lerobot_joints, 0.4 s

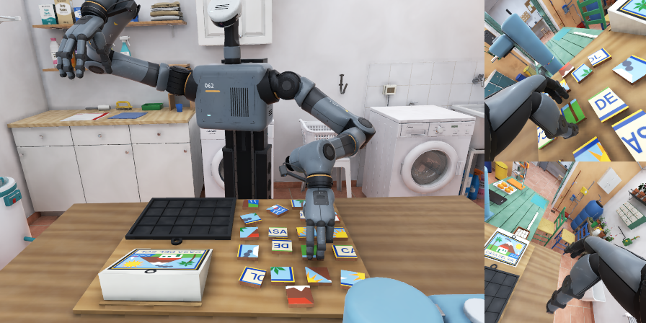R joints 91 79 -50 112 87 -92 55, 563 -200 453, 0 0 -100, 100 0 0, 96, tips 17 -13 122, 29 106 123, 6 107 125, -18 107 121. L joints 9 60 -20 111 32 -65 49, 574 366 42, 1 0 -100, -98 -21 0, 57, tips 17 -10 124, 27 -83 125, 6 -83 125, -13 -41 67. Torso joints 717. Base. Camera 1251 410 497, -90 -29 -34, -29 96 -3
{"right_j1.pos": 91.4, "right_j2.pos": 78.6, "right_j3.pos": -50.4, "right_j4.pos": 111.7, "right_j5.pos": 86.6, "right_j6.pos": -92.3, "right_j7.pos": 54.9, "right_grip.pos": 100, "right_thumb_x.pos": 16.8, "right_thumb_y.pos": -12.7, "right_thumb_z.pos": 121.9, "right_index_x.pos": 29.1, "right_index_y.pos": 106.0, "right_index_z.pos": 123.5, "right_middle_x.pos": 5.6, "right_middle_y.pos": 107.0, "right_middle_z.pos": 124.6, "right_ring_x.pos": -18.0, "right_ring_y.pos": 106.8, "right_ring_z.pos": 121.1, "left_j1.pos": 8.5, "left_j2.pos": 59.9, "left_j3.pos": -20.0, "left_j4.pos": 111.2, "left_j5.pos": 31.9, "left_j6.pos": -65.0, "left_j7.pos": 48.6, "left_grip.pos": 59, "left_thumb_x.pos": 17.0, "left_thumb_y.pos": -10.4, "left_thumb_z.pos": 123.8, "left_index_x.pos": 26.9, "left_index_y.pos": -83.3, "left_index_z.pos": 124.7, "left_middle_x.pos": 5.6, "left_middle_y.pos": -83.5, "left_middle_z.pos": 124.6, "left_ring_x.pos": -13.1, "left_ring_y.pos": -40.5, "left_ring_z.pos": 66.6, "t1.pos": 717.4, "forward.pos": 0.0, "left.pos": 0.0, "turn_left.pos": 0.0}

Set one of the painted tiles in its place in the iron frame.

{"right_j1.pos": 93.0, "right_j2.pos": 79.0, "right_j3.pos": -52.3, "right_j4.pos": 111.4, "right_j5.pos": 87.2, "right_j6.pos": -91.6, "right_j7.pos": 54.8, "right_grip.pos": 100, "right_thumb_x.pos": 16.8, "right_thumb_y.pos": -12.7, "right_thumb_z.pos": 121.9, "right_index_x.pos": 29.1, "right_index_y.pos": 105.9, "right_index_z.pos": 123.5, "right_middle_x.pos": 5.6, "right_middle_y.pos": 107.0, "right_middle_z.pos": 124.6, "right_ring_x.pos": -18.0, "right_ring_y.pos": 106.8, "right_ring_z.pos": 121.1, "left_j1.pos": 8.5, "left_j2.pos": 59.5, "left_j3.pos": -22.0, "left_j4.pos": 109.5, "left_j5.pos": 30.5, "left_j6.pos": -62.6, "left_j7.pos": 49.5, "left_grip.pos": 49, "left_thumb_x.pos": 17.0, "left_thumb_y.pos": -15.9, "left_thumb_z.pos": 123.8, "left_index_x.pos": 26.8, "left_index_y.pos": -77.0, "left_index_z.pos": 124.8, "left_middle_x.pos": 5.6, "left_middle_y.pos": -77.2, "left_middle_z.pos": 124.6, "left_ring_x.pos": -13.1, "left_ring_y.pos": -39.5, "left_ring_z.pos": 66.6, "t1.pos": 716.2, "forward.pos": 0.0, "left.pos": 0.0, "turn_left.pos": 0.0}
